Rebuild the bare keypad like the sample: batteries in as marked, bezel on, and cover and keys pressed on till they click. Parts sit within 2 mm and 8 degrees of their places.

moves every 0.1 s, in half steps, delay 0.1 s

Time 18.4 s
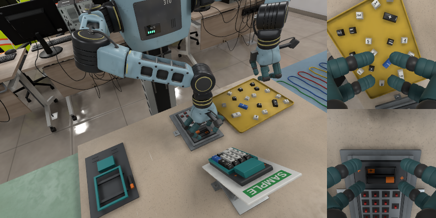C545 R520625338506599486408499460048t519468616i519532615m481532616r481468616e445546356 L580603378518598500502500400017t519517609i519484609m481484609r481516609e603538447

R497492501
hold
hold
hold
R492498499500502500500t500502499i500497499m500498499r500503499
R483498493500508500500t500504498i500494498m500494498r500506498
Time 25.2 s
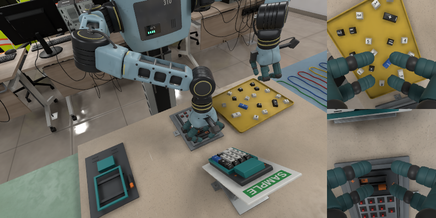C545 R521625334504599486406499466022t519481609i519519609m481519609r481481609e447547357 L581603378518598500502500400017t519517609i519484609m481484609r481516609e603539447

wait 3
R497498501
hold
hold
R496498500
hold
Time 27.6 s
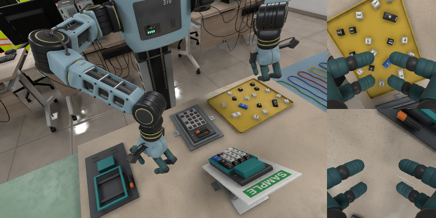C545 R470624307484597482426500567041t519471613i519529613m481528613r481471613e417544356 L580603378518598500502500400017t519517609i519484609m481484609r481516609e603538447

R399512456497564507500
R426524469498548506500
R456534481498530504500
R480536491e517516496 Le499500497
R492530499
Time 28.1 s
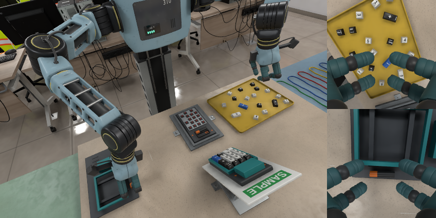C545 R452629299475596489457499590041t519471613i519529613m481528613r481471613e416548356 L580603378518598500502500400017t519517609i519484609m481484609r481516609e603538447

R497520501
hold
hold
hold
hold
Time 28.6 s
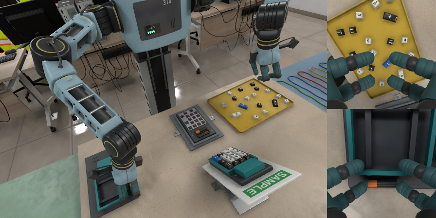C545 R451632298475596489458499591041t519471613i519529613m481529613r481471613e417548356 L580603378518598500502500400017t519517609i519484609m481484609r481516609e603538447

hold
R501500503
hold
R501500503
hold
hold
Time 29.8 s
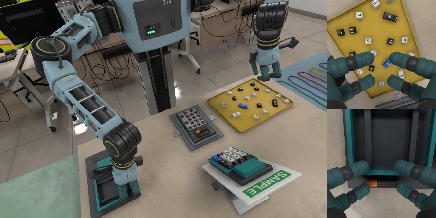C545 R452633299475596489458500591027t519478610i519522610m481528613r481477610e417548356 L580603378518598500502500400017t519517609i519484609m481484609r481516609e603538447

Rt500498501i500501501m500494498
Rt500503498i500497497m500493496r500503498
hold
Rt500504497i500496496m500494496r500505497
Rt500504498i500496498
R497496501t500503499
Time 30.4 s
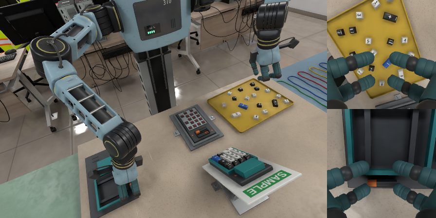C545 R452633299475596489458499591026t519479608i519520608m481524610r481477609e417548356 L580603378518598500502500400017t519517609i519484609m481484609r481516609e603538447

R499490502r500505498
R499476502
R505462504500498500500
R515456511500492500500
R528460516500482500500
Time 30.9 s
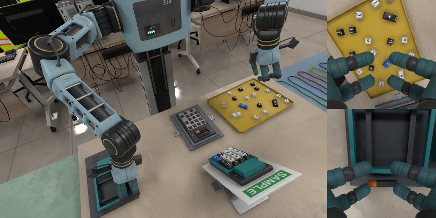C545 R452629299475596489457500590020t519482607i519518607m481524609r481477609e415546356 L580603378518598500502500400017t519517609i519484609m481484609r481516609e603538447

R550474525501468498500
R569486533502454496500
R586494543504444495500
R597498547504438495500
R602500551504434495500
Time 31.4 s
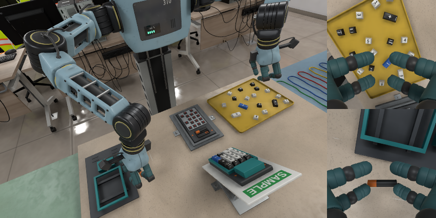C545 R465624305481597483433500574020t519482607i519517607m481524609r481477609e418544356 L580603378518598500502500400017t519517609i519484609m481484609r481516609e603538447

R603500554506434496500
R605498555506434496500e548498494
R605500555506434496500e552498496
R607500556506432496500
R606500557506432496500
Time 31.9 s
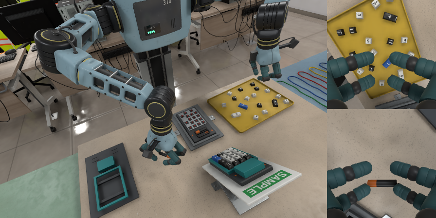C545 R488625316492598481406499534020t519482607i519517607m481524609r481477609e427543355 L580603378518598500502500400017t519517609i519484609m481484609r481516609e603539447

R608498558505434498500
R607498560505434498500
R603500559507436499500
R596502555507440499500
R579504548504448500500
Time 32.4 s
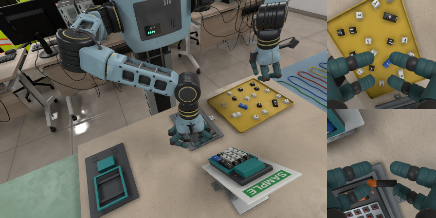C545 R511625328502599484401499485020t519482607i519517607m481524609r481477609e441546355 L580603378518598500502500400017t519517609i519484609m481484609r481516609e603539447

R562504539503460499500
R539502525501474498500
R520500515501486498500
R508500508
hold
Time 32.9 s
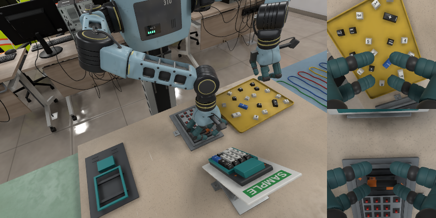C545 R522626335505599487408500462020t519482607i519517607m481524609r481477609e448548357 L581603378518598500502500400017t519517609i519484609m481484609r481516609e603539447

hold
R497498501500500500500
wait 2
R496498500
R495500502500498500500
R492500503
R492502503
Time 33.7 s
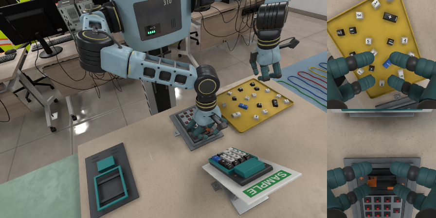C545 R522626335505599487408500461020t519482607i519517607m481524609r481477609e448548357 L580603378518598500502500400017t519517609i519484609m481484609r481516609e603539447

R494504504500498500500
R497508503
R498510504
R499512502
R497510501
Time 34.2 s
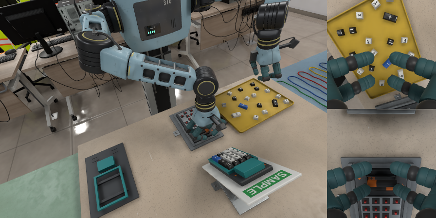C545 R522628335505599487408499460020t519482607i519517607m481524609r481477609e448548357 L580603378518598500502500400017t519517609i519484609m481484609r481516609e603539447

R497510501
hold
R497504501
R497502501
hold
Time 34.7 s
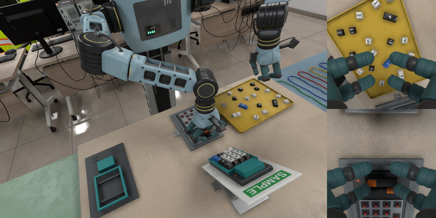C545 R522629335505599487408499460020t519482607i519517607m481524609r481477609e448549357 L580603378518598500502500400017t519517609i519484609m481484609r481516609e603539447

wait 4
R496498500
hold
hold
hold
Rt500499500
R497498501t500497503i500503503m500498500r500503500
R497496501t500491506i500509507m500504504r500496504
R497494501t500488507i500514508m500508506r500492506
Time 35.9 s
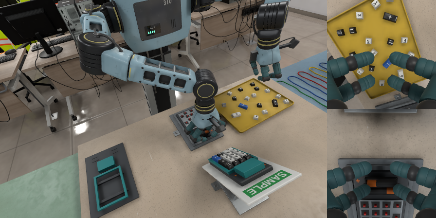C545 R522629335505599487408499460023t519480609i519519608m481524609r481477610e448549357 L581603378518598500502500400017t519517609i519484609m481484609r481516609e603539447

R497484501t500490505r500491505
R497474501r500494503
R497470501
R499474502
R499484502
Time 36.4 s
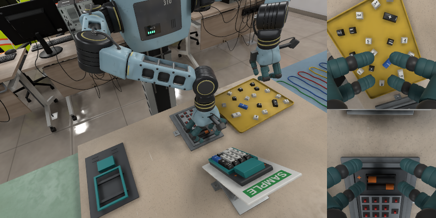C545 R522625335505599487408500460047t519468615i519531615m481531615r481469615e447547356 L580603378518598500502500400017t519517609i519484609m481484609r481516609e603539447

R497492501
hold
hold
hold
R492496499t500490511i500513514m500513514r500488514
R483494495t500475516i500524516m500524516r500476516
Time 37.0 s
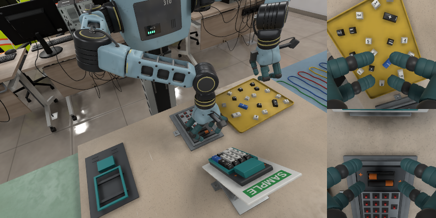C545 R522624335505599487408499460048t519468616i519532616m481532616r481468616e446547356 L580603378518598500502500400017t519517609i519484609m481484609r481516609e603539447

R459492483502500501500t500478513i500521513m500521513r500479513
R434490472i500517505m500517505r500483505e452488491
R405492458504500502500t500493501r500491501e426486491
R384494447506500502500
R371498441507500503500
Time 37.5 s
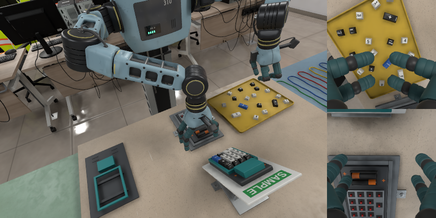C545 R510622329505599488408500460100t519442631i519558631m481558631r481442631e434544355 L581603378517598500502500400017t519517609i519484609m481484609r481516609e603538447

R367500440507500503500
R367500440507500503500
R365498439507500503500
R365498439507502505500
R367500440505502504500
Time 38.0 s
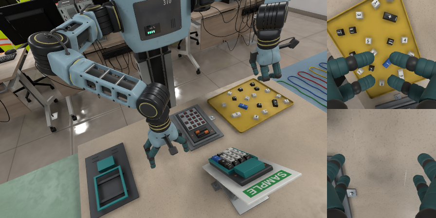C545 R482622316503600494409500459103t519441631i519559631m481559631r481441631e414545356 L580603378517598500502500400017t519517609i519484609m481484609r481516609e603538447

R367500440505502504500
R369500441505500504500e454504516
R370500443505500504500e464502513
R377500446505500504500
R399508456506500502500
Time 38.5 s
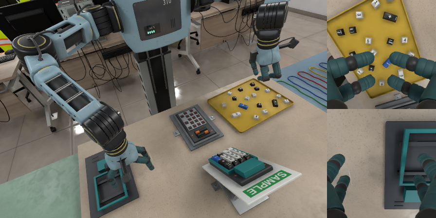C545 R453623303501600498408500460103t519441631i519559631m481559631r481441631e403546360 L580603378518598500502500400017t519517609i519484609m481484609r481516609e603538447

R425518466
R456530481
R478534491
R494528500
R499518502
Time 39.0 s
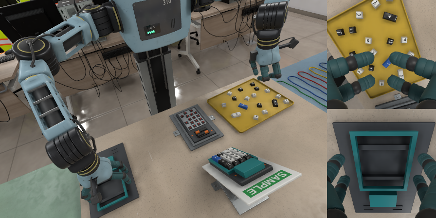C545 R440628297500600500408501460103t519441631i519559631m481559631r481441631e403550360 L580603378518598500502500400017t519517609i519484609m481484609r481516609e603538447

hold
hold
R499500502
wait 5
R502498505
hold
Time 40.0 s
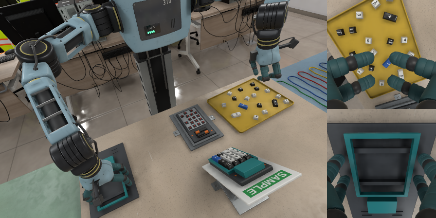C545 R441630297500600500408500460103t519441631i519559631m481559631r481441631e403550360 L580603378518598500502500400017t519517609i519484609m481484609r481516609e603538447

hold
hold
R497496503t500506500i500494500m500494500r500505500
R496496505500502500500
Rt500505500m500494500r500505500
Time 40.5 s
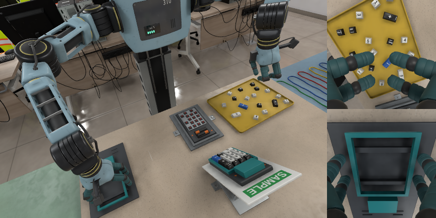C545 R440629297500600500408500460094t519445631i519555631m481555631r481444631e403550360 L580603378518598500502500400017t519517609i519484609m481484609r481516609e603538447

Rt500504500i500496500m500496500r500505500
R499498502t500505501i500493501m500493501r500506501
Rt500509501i500486502m500486502r500513502
Rt500513501i500480501m500480501r500519501
Rr500518501
hold
R499496502t500511501i500483501m500483501r500516501
R499486502t500510501i500484501m500484501r500515501
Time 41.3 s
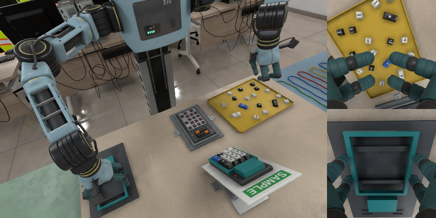C545 R440629297500600500408500461087t519449631i519551631m481551631r481448631e403550360 L580603378518598500502500400017t519517609i519484609m481484609r481516609e603538447

R500474504t500509501i500485501m500485501r500514501
R507464509
R515462515i500486501m500486501
R530472528
R548484542
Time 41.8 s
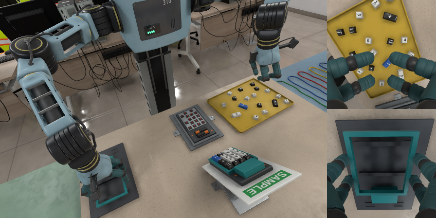C545 R442623299500600500408500461087t519448631i519551631m481551631r481448631e401547361 L580603378518598500502500400017t519517609i519484609m481484609r481516609e603538447

R565494558
R577498569
R586498575e516488494
R589498578
R589498578
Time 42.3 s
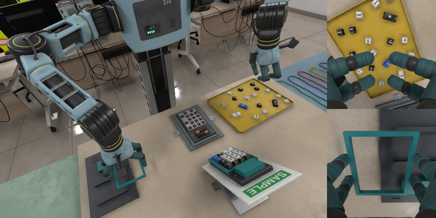C545 R457622311500600499408500461087t519448631i519551631m481551631r481448631e401546361 L580603378518598500502500400017t519517609i519484609m481484609r481516609e603538447

R589500578
R589498577
R589498578
R589498578e557492483
R589500578
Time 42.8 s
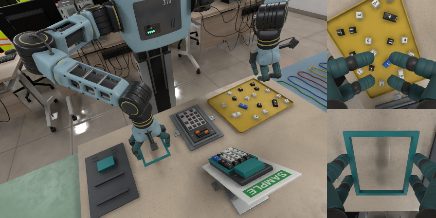C545 R478623329500600500408500461087t519448631i519551631m481551631r481448631e410544357 L580603378518598500502500400017t519517609i519484609m481484609r481516609e603538447

R589500578500502500500
R589500578
R589498578
R588498576
R586500575
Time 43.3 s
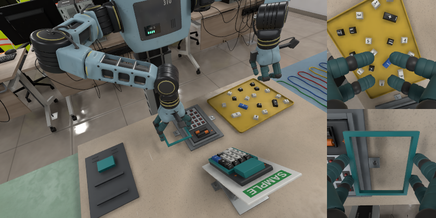C545 R497623345499600499408499462087t519448631i519551631m481551631r481448631e425543355 L580603378518598500502500400017t519517609i519484609m481484609r481516609e603538447

R580502573
R568504561
R553504548
R534502532
R518500519
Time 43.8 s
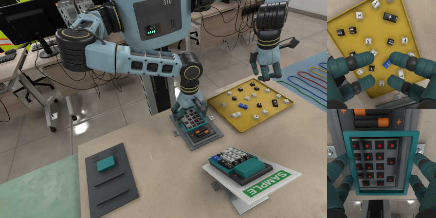C545 R511623357499600499408499462087t519448631i519551631m481551631r481448631e437544355 L581603378518598500502500400017t519517609i519484609m481484609r481516609e603538447

R507500509
hold
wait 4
R496500500
hold
hold
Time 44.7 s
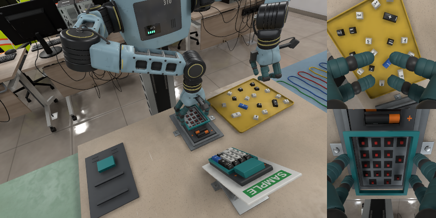C545 R512624358500600500408500462087t519448631i519551631m481551631r481448631e440545355 L580603378518598500502500400017t519517609i519484609m481484609r481516609e603538447

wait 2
R496500500
R495504502
R495508502500498500500
R495510502
R497512501
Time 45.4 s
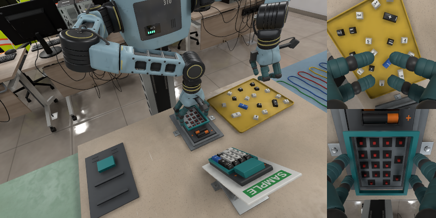C545 R512625358500600500408499461087t519448631i519551631m481551631r481448631e439545355 L580603378518598500502500400017t519517609i519484609m481484609r481516609e603538447

R497512501e506504500
R497512501e506504500
R497510501e506502500
hold
hold
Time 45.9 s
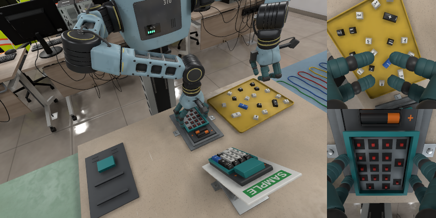C545 R512627358500600500408500461087t519449631i519551631m481551631r481448631e440546355 L580603378518598500502500400017t519517609i519484609m481484609r481516609e603538447

hold
hold
R497500501
R497496501
R497494501
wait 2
